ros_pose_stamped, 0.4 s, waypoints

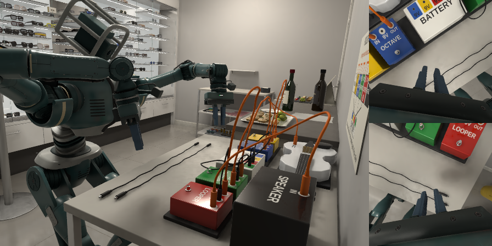R 441 -214 957, 20 13 -97, 57 -82 1, 18. L 524 203 958, 17 -19 -97, -75 -67 0, 18. Base. Camera 871 -775 1179, -45 87 -22, 88 47 4
right_pose: {position: {x: 0.4409, y: -0.2136, z: 0.9571}, orientation: {x: -0.947, y: -0.297, z: -0.117, w: 0.033}}
right_gripper: {position: 0.0176}
left_pose: {position: {x: 0.5238, y: 0.2030, z: 0.9581}, orientation: {x: 0.905, y: -0.405, z: 0.116, w: 0.053}}
left_gripper: {position: 0.0176}
base: {forward: 0.0000, left: 0.0000, turn_left: 0.000}

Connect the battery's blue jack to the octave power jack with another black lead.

right_pose: {position: {x: 0.4410, y: -0.2139, z: 0.9569}, orientation: {x: -0.947, y: -0.297, z: -0.117, w: 0.033}}
left_pose: {position: {x: 0.5239, y: 0.2027, z: 0.9580}, orientation: {x: 0.905, y: -0.405, z: 0.116, w: 0.053}}
base: {forward: -0.0031, left: 0.0427, turn_left: -0.039}
